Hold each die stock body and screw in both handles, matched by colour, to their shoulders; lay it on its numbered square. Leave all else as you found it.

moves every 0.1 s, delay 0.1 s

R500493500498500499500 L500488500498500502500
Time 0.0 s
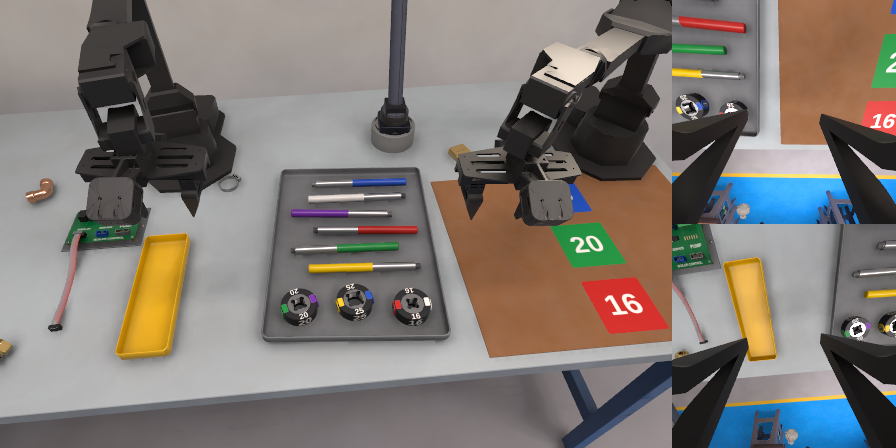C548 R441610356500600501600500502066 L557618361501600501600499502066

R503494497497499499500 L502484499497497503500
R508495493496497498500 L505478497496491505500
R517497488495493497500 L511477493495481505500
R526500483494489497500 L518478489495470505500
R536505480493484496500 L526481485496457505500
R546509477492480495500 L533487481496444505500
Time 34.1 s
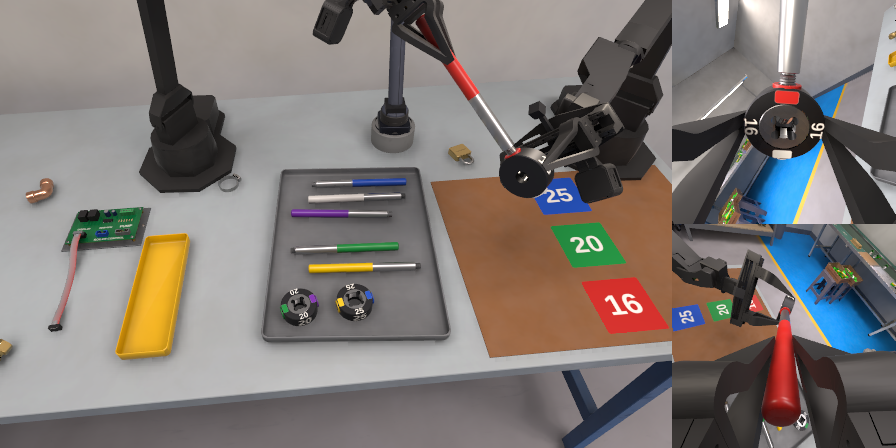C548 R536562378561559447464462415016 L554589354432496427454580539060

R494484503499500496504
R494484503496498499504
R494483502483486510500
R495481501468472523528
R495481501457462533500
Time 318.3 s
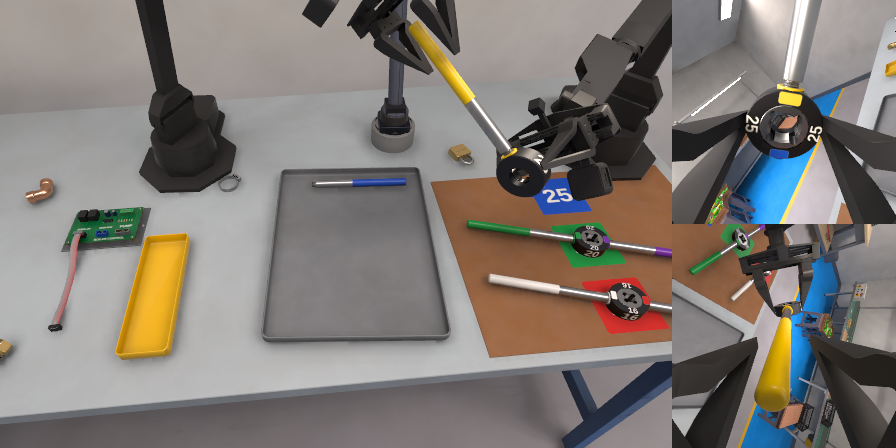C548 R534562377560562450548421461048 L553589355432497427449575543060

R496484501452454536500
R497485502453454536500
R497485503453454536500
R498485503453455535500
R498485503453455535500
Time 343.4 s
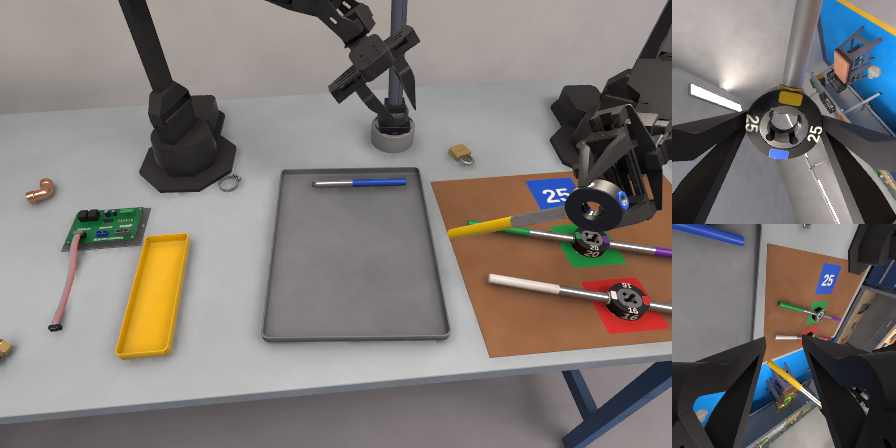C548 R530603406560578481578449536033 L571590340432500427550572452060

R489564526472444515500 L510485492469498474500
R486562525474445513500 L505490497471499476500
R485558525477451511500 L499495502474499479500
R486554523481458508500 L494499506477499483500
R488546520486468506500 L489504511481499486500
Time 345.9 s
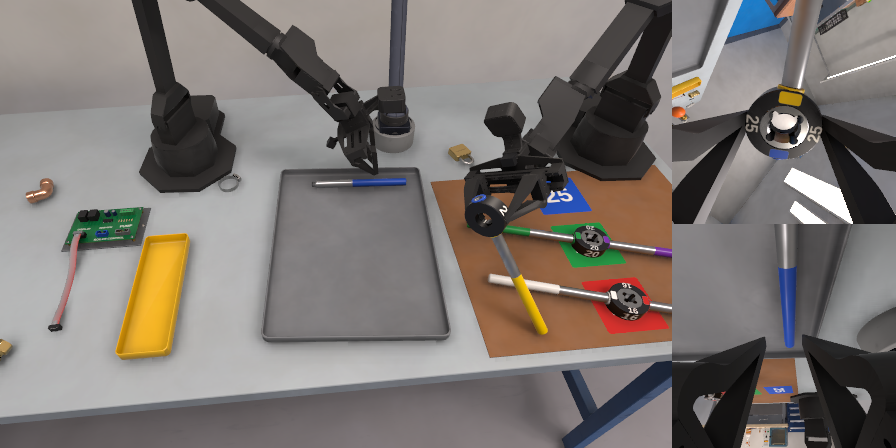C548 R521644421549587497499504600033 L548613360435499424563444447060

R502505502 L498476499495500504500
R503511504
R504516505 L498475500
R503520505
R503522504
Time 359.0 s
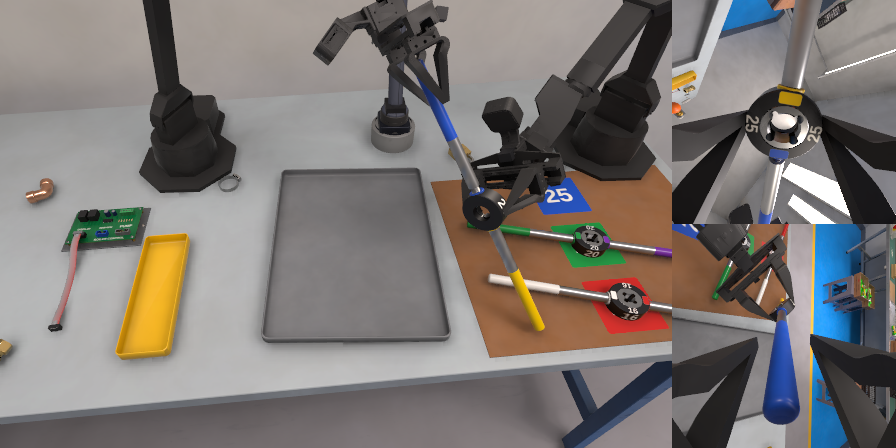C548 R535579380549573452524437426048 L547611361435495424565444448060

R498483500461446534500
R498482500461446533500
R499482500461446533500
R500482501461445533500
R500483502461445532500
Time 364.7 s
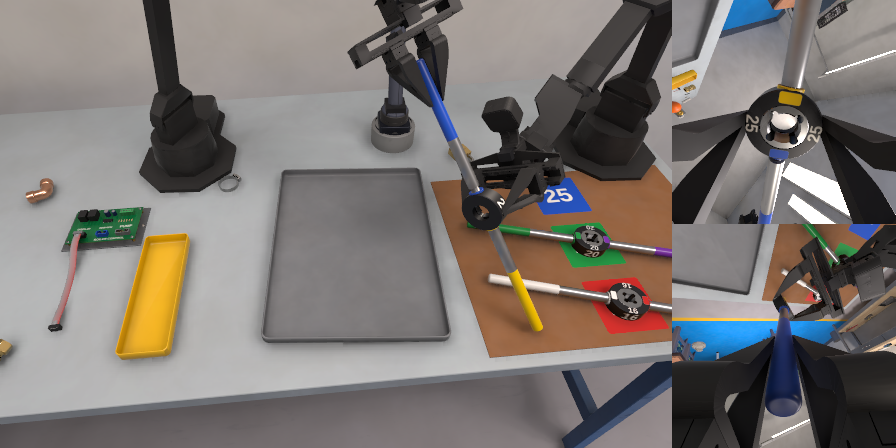C548 R535578380549573452586468539016 L547611361435495424565444448060

R494487501536557460500
R494487501536557460500
R494487502537557460500
R495487502537557460500
R495487503535554462510
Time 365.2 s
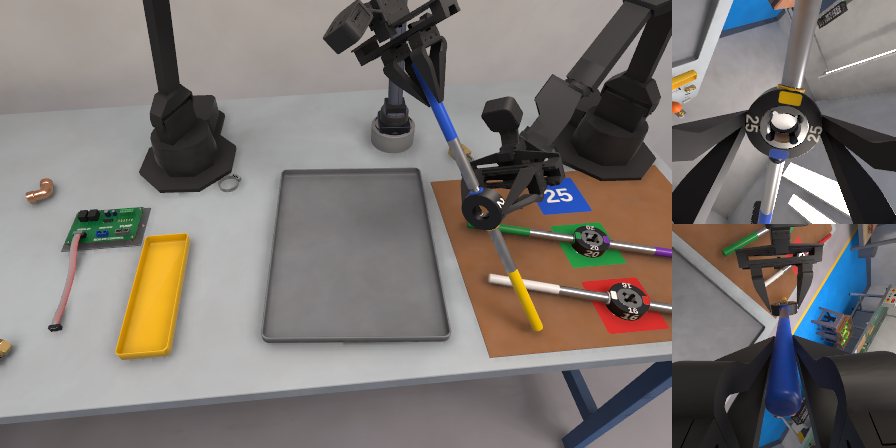C548 R535579380548574453552433447016 L547611361435495424564444448060

R495487502525539472504
R495486502513522483500
hold
R495485501498500498507
R496484499487483509500
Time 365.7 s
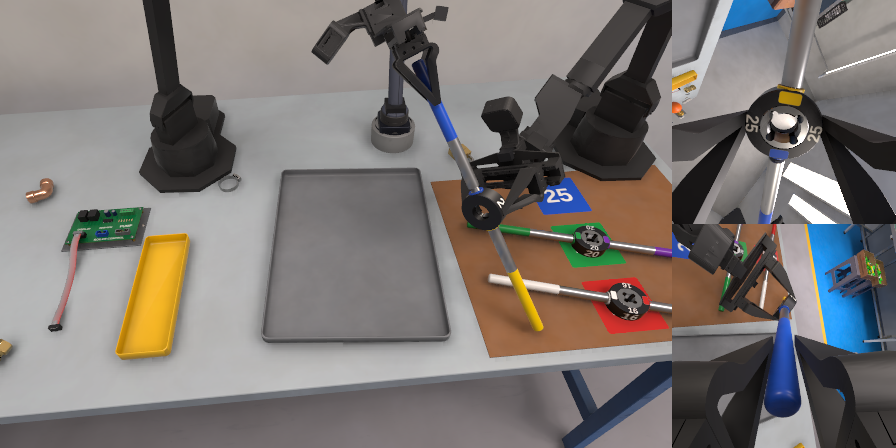C548 R534579381547575454496449414020 L547611361435495424564444448060

R496483498474465520525
R497482497465451529500
R498482497461445533500
R498482498460444534500
R499482499460444534500
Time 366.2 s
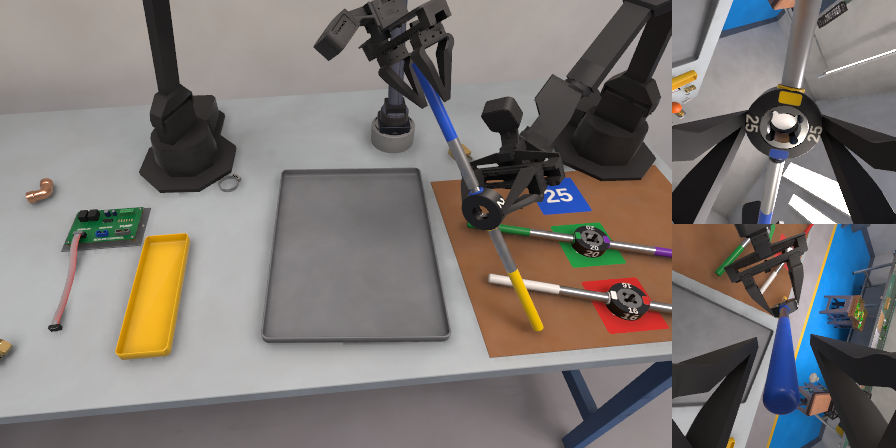C548 R534579380547574453548433443048 L547611361435495424564444448060

R500482500461444533500
R500483502461443533500
R501484503461443533500
R500484503461443533500
R499485503461444534500
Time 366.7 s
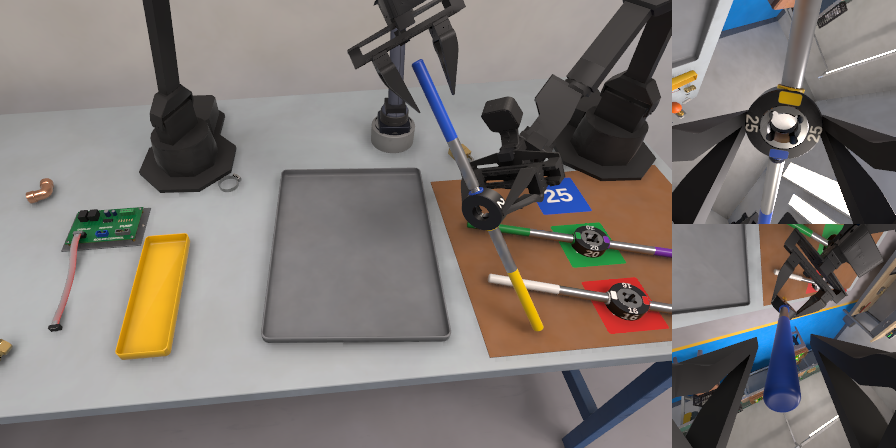C548 R535578380549573452587464535048 L547611361435495424564444448060

R498485503461444534500
R498486504462444534500
R497487504462444534500
R496487504462444534500
R496487504462444534500
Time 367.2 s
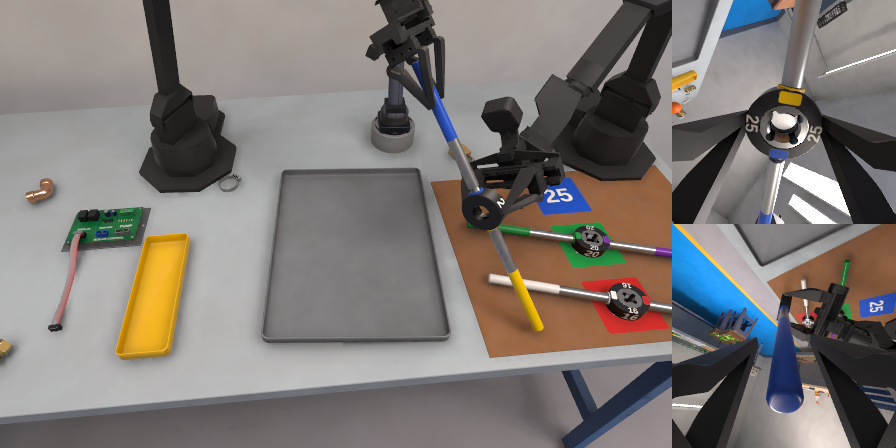C548 R536578381550573454532534588048 L547611361435495424564444448060

R496487503462444534500
R495487503462444534500
R495487503462444533500
R495487502461444533500
R494486501461444534500
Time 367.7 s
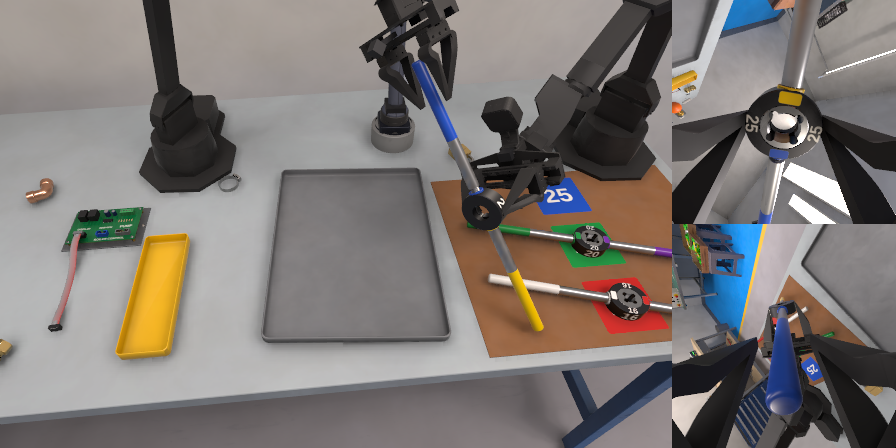C548 R536579382550575456443567548048 L547611361435495424564444448060

R493487500460443535500
R493486500461443535500
R493486500461443535485
R493486499461443535500
R494485499463447533500
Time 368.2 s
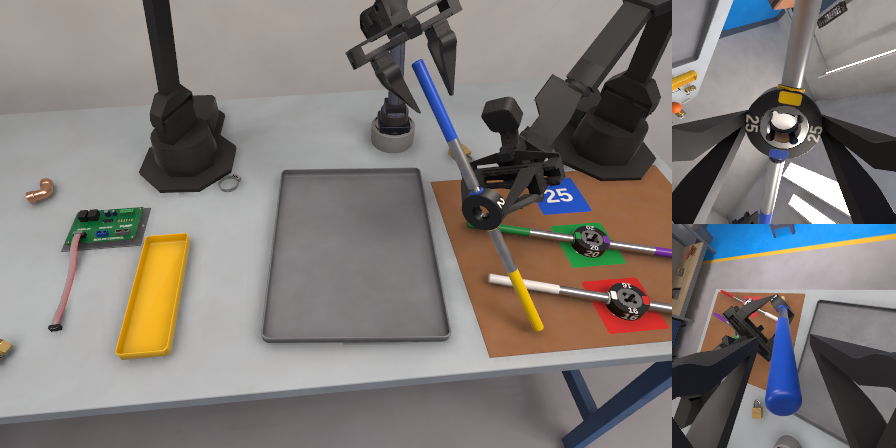C548 R535580381548575455415527455043 L547611361435495424564444448060

R495485499472461523500
hold
hold
R497485501
R497485501498499497467
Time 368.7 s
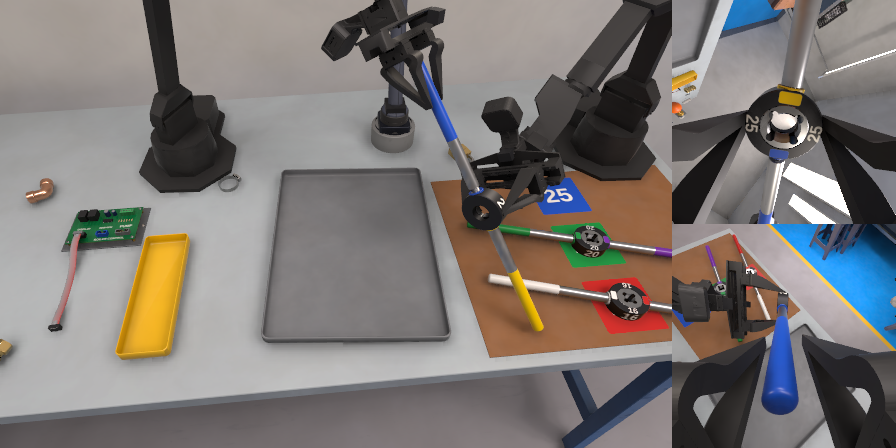C548 R534580381547576454447482417033 L547611361435495424564444448060

hold
hold
hold
hold
hold
hold
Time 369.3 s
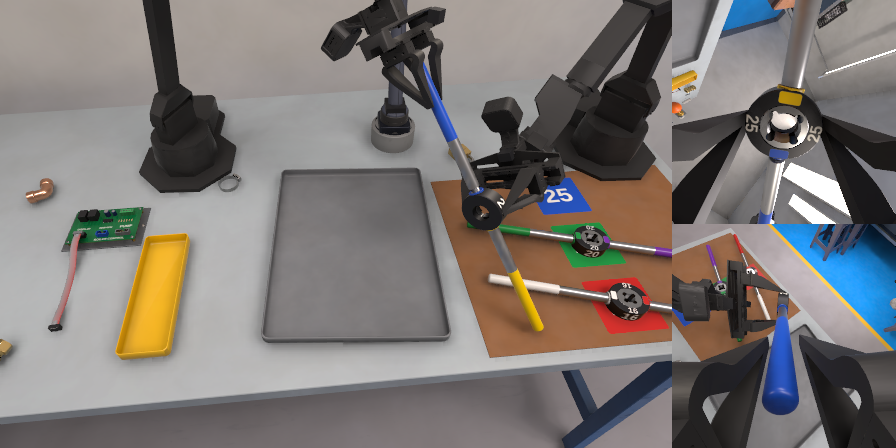C548 R534580381547575454447482417023 L547611361435495424564444448060

hold
R497485501500503495500
R498485502510517485500
R499485504522535473500
R500484504531548465500
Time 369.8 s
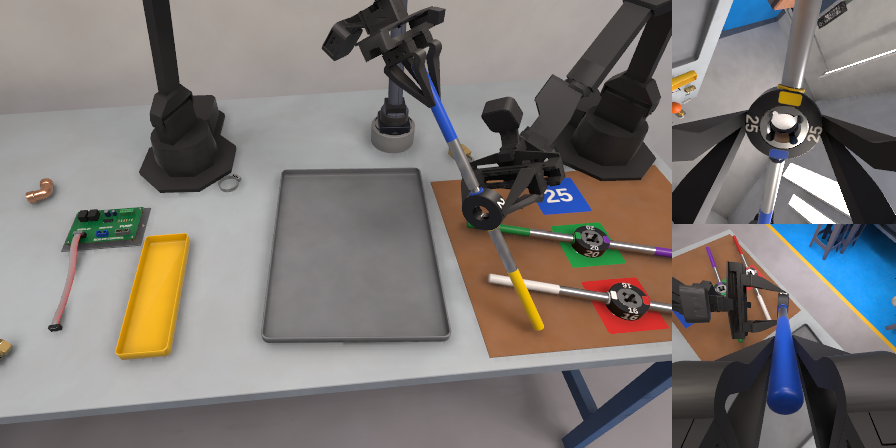C548 R534580381547575454443486419015 L547611361435495424564444448060

R500484504535554461500
R500484503536555460500
R500483502536556460500
R500482501535556460500
R499482500534555460500
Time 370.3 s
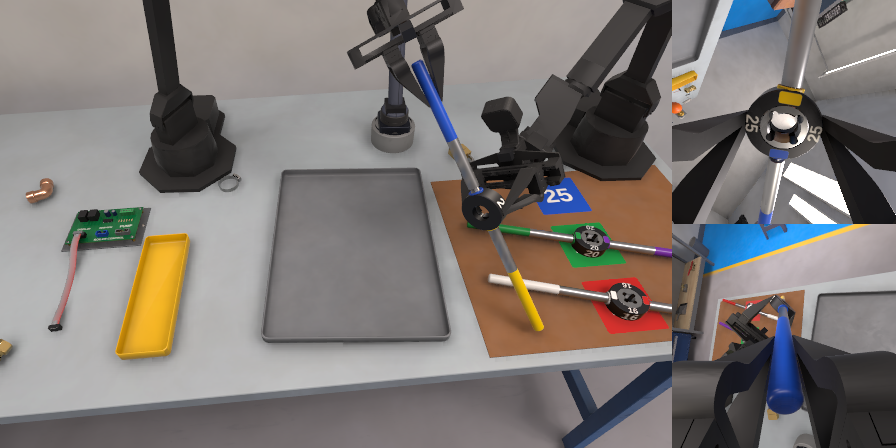C548 R535579382549575456413548485015 L547611361435495424564443448060

R499481499534555460500
R498481498534555460500
R497481498535555460500
R497481498535555460500
R496482498535555461500
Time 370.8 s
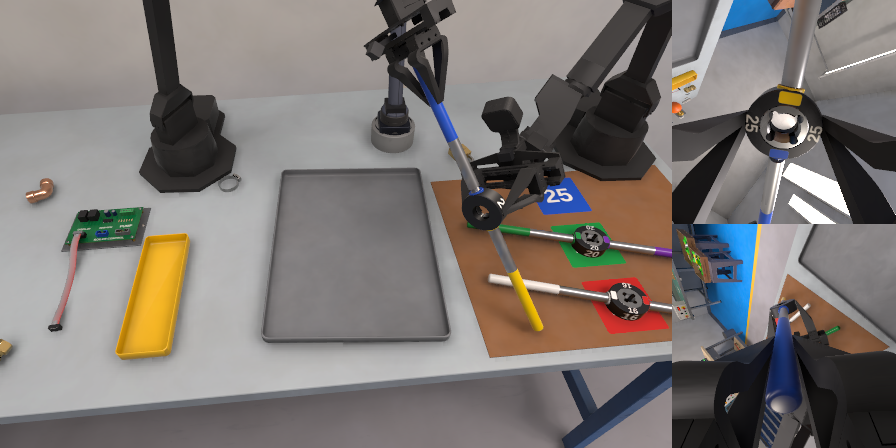C548 R536579381550574455468565569015 L547611361435495424564444448060

R496482498534555461500
R495482498534555461500
R494483498534556461500
R493483498534556461500
R493484498534556461500
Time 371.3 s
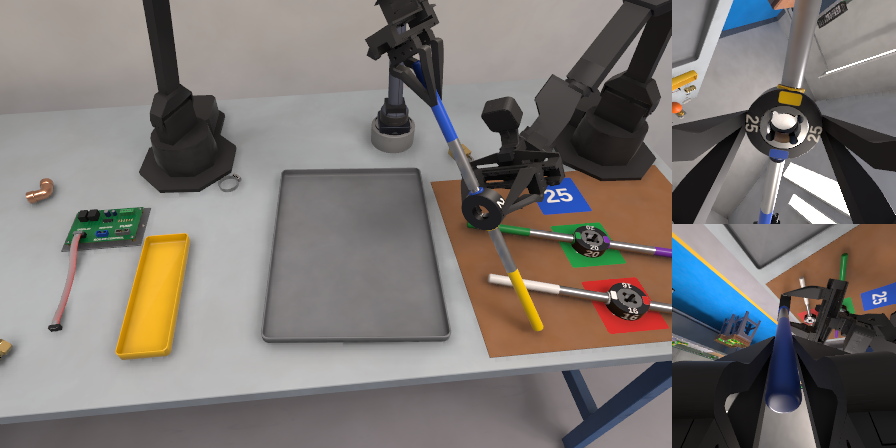C548 R536578380550573453555515582015 L547611361435495424564444448060

R493484498534555462500
R492485498534555462500
R492485499534555461500
R493486499534556461500
R493486500535556461500
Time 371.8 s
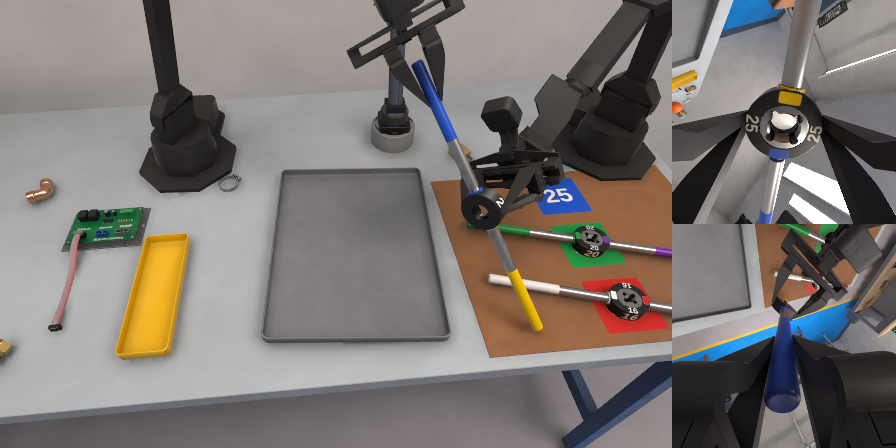C548 R535579380548574452586450511015 L547611362435495424564444448060

R494487502535556461500
R494487502535556461500
R495487503536556461500
R495487503536556461500
R495487503534553463510
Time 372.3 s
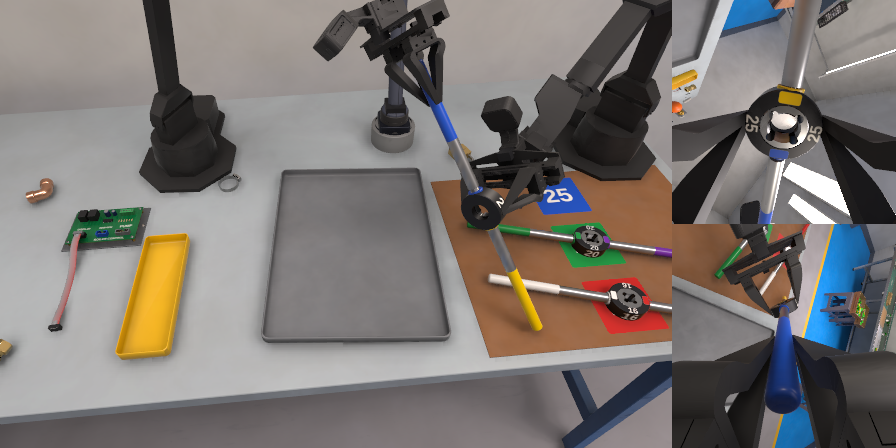C548 R534579380547575453528437428015 L547611362435495424564444448060

R496486503524539472504
R496486502
hold
R496485501498499498507
R496484500487483508500
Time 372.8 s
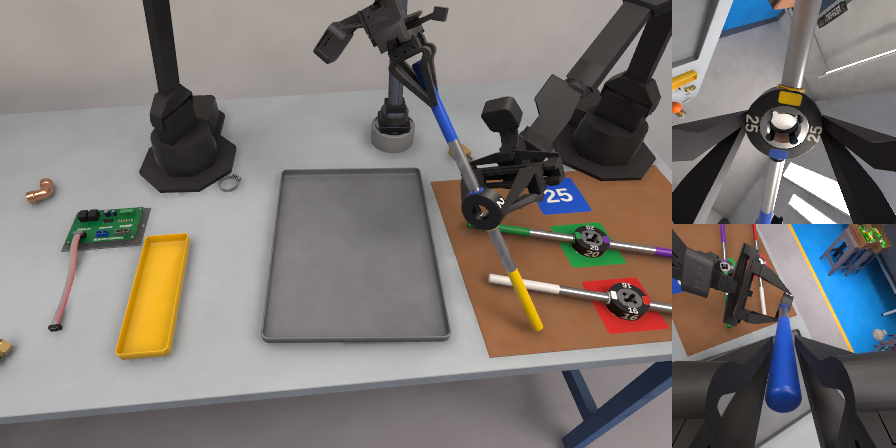C548 R534580381547575454470465411019 L547611362435495424564444448060

R496483498475466520527
R496482497466452528500
R497482497462446532500
R498481497461445533500
R498482498461445533500
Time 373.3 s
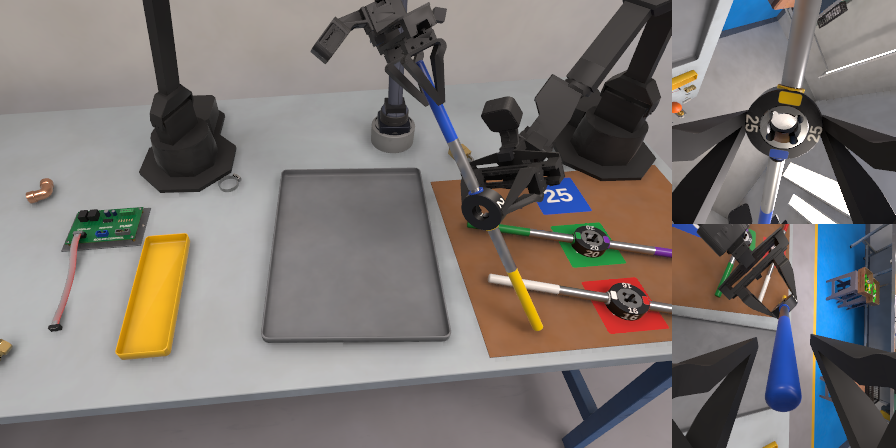C548 R534579380547575453523438425048 L547611361435495424564444448060

R499482499461445533500
R500482501462444533500
R500483502462445533500
R500483502462445532500
R500483503462444532500
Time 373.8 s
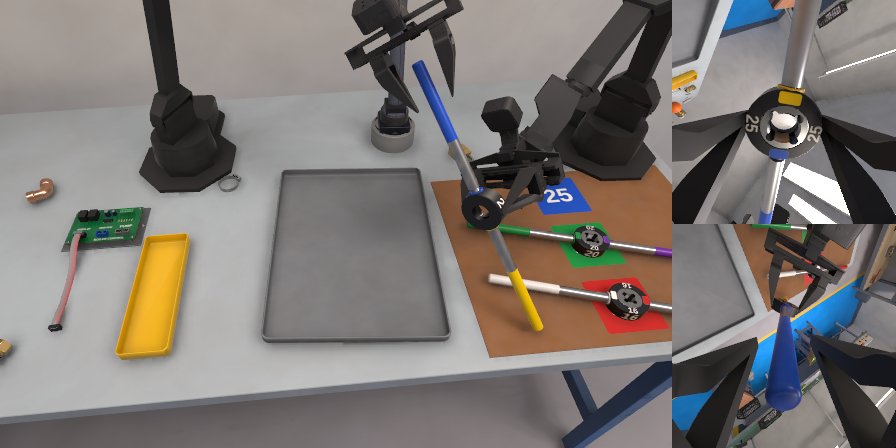C548 R535579380548573452585448505048 L547611361435495424564444448060

R500483503462445532500
R499484504462445533500
R498485504462445533500
R498486504463445533500
R497486505463445533500
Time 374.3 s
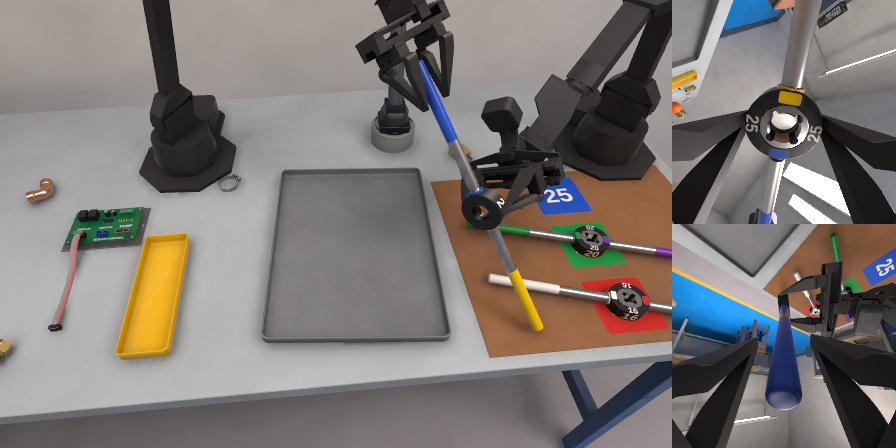C548 R536578380550573453559511580048 L547611361435495424564444448060

R496487504463445533500
R496487504463445533500
R496487503463445533500
R495487503462445533500
R495486502462445533500
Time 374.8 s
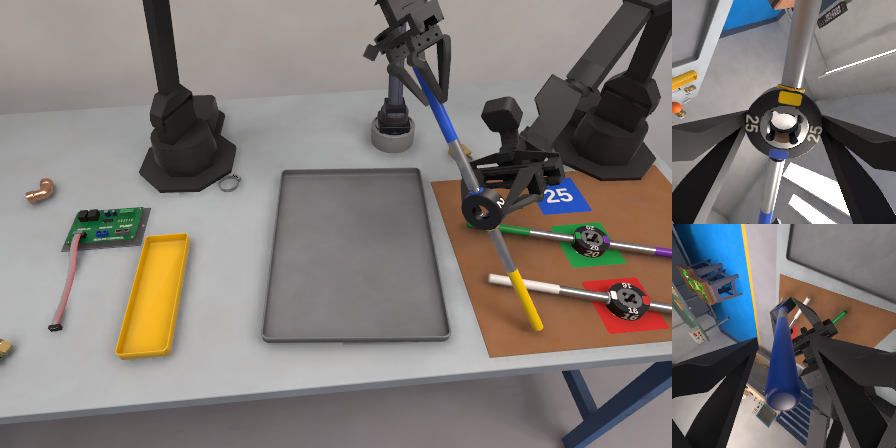C548 R536579381550574455472563573048 L547611361435495424564444448060

R495486502462445533500
R494486501462445534500
R494486500461445534500
R494485499461444534500
R495485499462444534485
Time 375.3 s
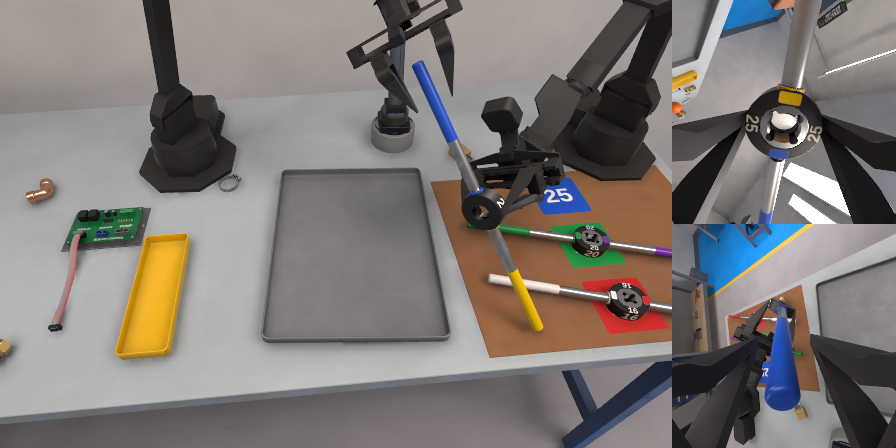C548 R535579382548575455414550490048 L547611361435495424564444448060

R494485500462444534500
R495485499464447532500
R495485499473462522500
R496485500484479511500
hold
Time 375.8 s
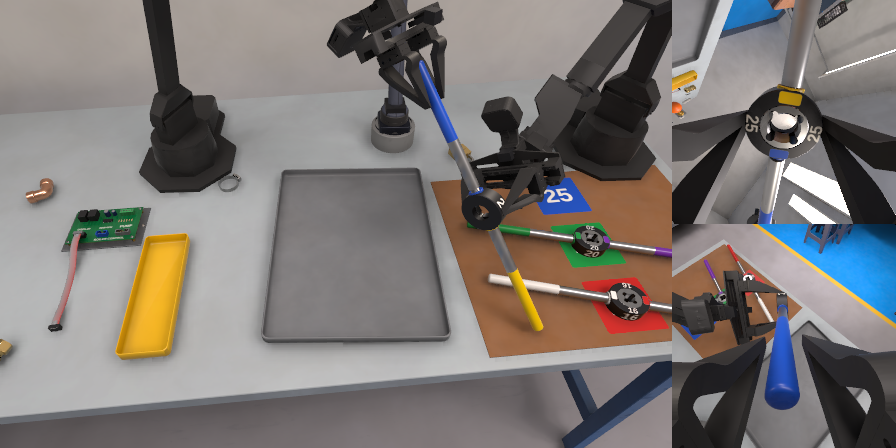C548 R534579381547575454441488420033 L547611361435495424564444448060

hold
R497486501498499498467
hold
hold
hold
